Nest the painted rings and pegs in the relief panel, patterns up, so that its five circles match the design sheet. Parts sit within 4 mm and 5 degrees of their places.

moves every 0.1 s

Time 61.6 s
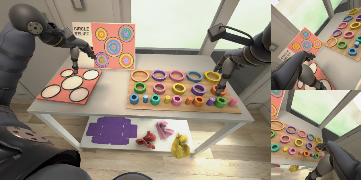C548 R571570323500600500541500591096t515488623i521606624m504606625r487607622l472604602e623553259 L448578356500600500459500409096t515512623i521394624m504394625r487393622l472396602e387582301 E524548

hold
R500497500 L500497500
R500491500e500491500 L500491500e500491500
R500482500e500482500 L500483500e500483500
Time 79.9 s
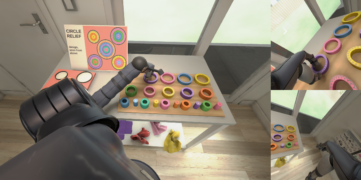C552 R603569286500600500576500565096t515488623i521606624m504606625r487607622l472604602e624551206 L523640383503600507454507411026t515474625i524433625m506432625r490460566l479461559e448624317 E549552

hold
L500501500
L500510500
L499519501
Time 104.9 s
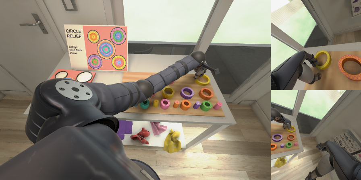C552 R603569286500600500576500565096t515488623i521606624m504606625r487607622l472604602e623551206 L602639383505600505422507438026t515474625i524432626m506432625r490460566l479461560e510604328 E549552

L515503497
L505501499500500499500
hold
hold
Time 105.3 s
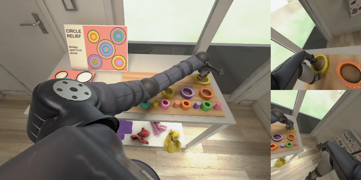C552 R603569286500600500576500565096t515488623i521606624m504606625r487607622l472604602e623551206 L606640382505600504421507439026t515474625i524432626m506432625r490460566l479461560e514601328 E549552

L499510500
L500519500
L500523500
L500518500
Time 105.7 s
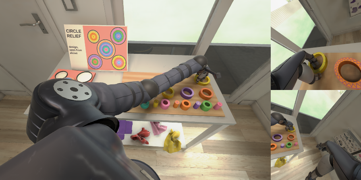C552 R603569286500600500576500565096t515488623i521606624m504606625r487607622l472604602e623551206 L606646382505600504421507439026t515474625i524432626m506432625r490460566l479461560e514602327 E549552

L499511500
hold
L500500500
Lt500494499i500506499m500503500
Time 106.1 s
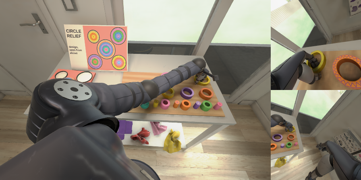C552 R603569286500600500576500565096t515488623i521606624m504606625r487607622l472604602e623551206 L606649382506600504421507439026t515474625i524432626m506433625r490460566l479461560e514603326 E549552

Lt500493499i500507499m500504500
Li500506500
Lt500496500i500504500m500504500
Lt500497500i500504500m500504500
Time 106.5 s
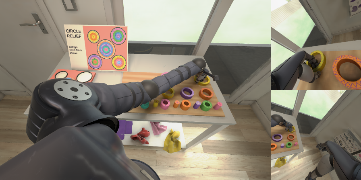C552 R603569286500600500576500565096t515488623i521606624m504606625r487607622l472604602e623551206 L606649382506600504421507439013t515467624i524440625m506438625r490460566l479461560e514602326 E549552

Lt500497500i500505500m500504500
Lt500496500i500505500m500504500
Lt500501500i500499500m500504500
Lt500498499i500502499m499500500
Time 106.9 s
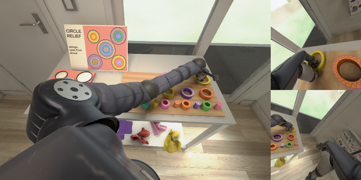C552 R603569286500600500576500565096t515488623i521606624m504606625r487607622l472604602e623551206 L606649382506600504421507439010t515467625i524442626m506441626r490460566l479461560e514602326 E549552

Lt501491497i499505498m500502498r500500499l500499499
L500498500t501485495i498508497m500505497r500500497l500500497
L500491500t502482494i498510497m500507497l501500497
L500483500r500500497l501500497
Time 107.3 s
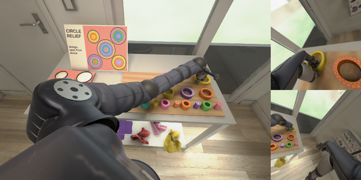C552 R603569286500600500576500565096t515488623i521606624m504606625r487607622l472604602e623551206 L606646382506600504421507439007t515464624i524443626m507441625r490460563l479461557e514602326 E549552

L500477500r500500497l501499497
L500474500m499508497r500500497
L500482500r500500497l500500498
Lr500500497l500500498
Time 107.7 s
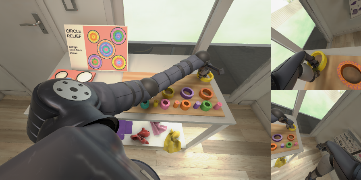C552 R603569286500600500576500565096t515488623i521606624m504606625r487607622l472604602e623551206 L606638382506600504421507439007t515464624i524443626m506441625r490460560l479460554e514601328 E549552

hold
Lr500499498l500499498
L497500500
L486499502500499500500
L472499505500497500500r499499499l500499499
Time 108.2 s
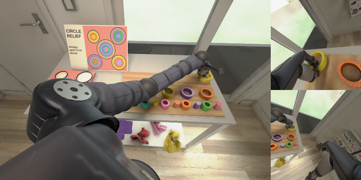C552 R603569286500600500576500565096t515488623i521606624m504606625r487607622l472604602e623551206 L604638382505600504421507439007t515464624i524444626m506441625r491459557l479459552e512603328 E549552

L458499507500494499500
L449499508500493499500
L445499507500493500500r500498499e454521504
L445499506500493500500
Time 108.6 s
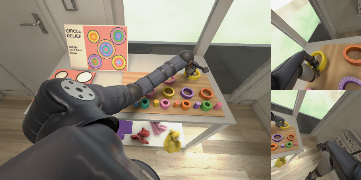C552 R603569286500600500576500565096t515488623i521606624m504606625r487607622l472604602e624551206 L584638385506600505427508432007t515464624i524444626m506441625r490458556l478458551e495613329 E549552

L445499505500492500500
L445499503500492500500
L445499502500491500500
L445499501499491500500
